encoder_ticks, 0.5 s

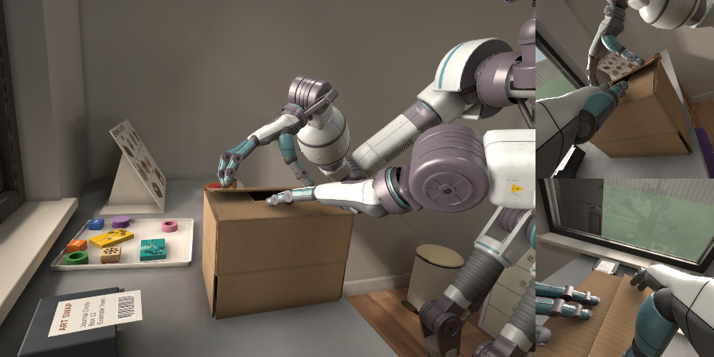R joints 61 20 -27 110 30 -88 46, 764 -38 992, 3 36 -93, 100 -1 3, 119, tips 23 -35 139, 30 150 140, 6 151 140. L joints 97 57 -86 103 105 -33 -34, 721 139 927, 12 -24 -96, -41 87 -27, 34, tips 73 -128 92, 37 -176 120, 6 -189 126. Torso joints 467. Base. Camera 997 587 1177, -33 -91 -25, -94 32 7
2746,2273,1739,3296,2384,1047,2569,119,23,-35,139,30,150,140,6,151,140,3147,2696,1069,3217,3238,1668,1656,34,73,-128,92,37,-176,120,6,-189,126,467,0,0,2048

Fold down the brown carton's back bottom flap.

2732,2272,1724,3292,2357,1066,2568,119,22,-34,139,31,150,140,6,150,141,3228,2682,1047,3236,3195,1581,1757,29,72,-128,92,38,-177,120,7,-179,137,467,0,0,2048
